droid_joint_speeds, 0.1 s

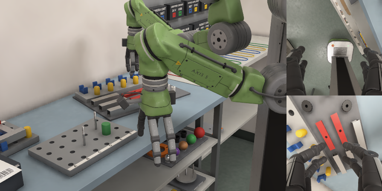R joints 65 -21 80 55 121 150 -35, 263 -554 127, 5 1 -100, 0 100 1, 37, tips 18 -26 147, 18 27 147, -18 27 147, -18 -26 146. L joints -17 -50 96 71 110 159 -143, 373 109 154, 0 0 -100, 0 -100 0, 126, tips 18 74 147, 18 -74 147, -18 -74 147, -18 74 147. Torso joints 763. Base. Camera 603 868 606, -24 -90 -38, -96 26 -2

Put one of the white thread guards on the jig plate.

[0.57, -0.18, -0.08, 0.11, 0.10, -0.24, 0.29, 0.70, 0.000, 0.000, 0.000, 0.000, 0.000, 0.000, 0.000, 0.000, 0.000, 0.000, 0.000, 0.000, 0.00, 0.05, -0.11, 0.05, 0.04, -0.04, 0.04, 0.00, 0.000, 0.000, 0.000, 0.000, 0.000, 0.000, 0.000, 0.000, 0.000, 0.000, 0.000, 0.000, 0.020, 0.000, 0.000, 0.00]
